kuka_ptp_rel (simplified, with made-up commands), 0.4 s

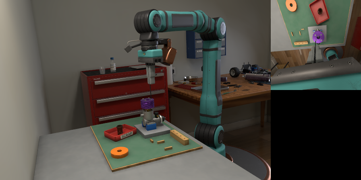R joints -30 -10 101 0 88 -160, 490 244 222, 1 0 -100, 17 -98 0, 2. Camera 803 1072 372, -28 -94 -20, -95 30 -8

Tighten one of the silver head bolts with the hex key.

PTP_REL {A1 0.14, A2 0.23, A3 -0.23, A4 0.12, A5 -0.19, A6 5.58}
GRIP(0.4)
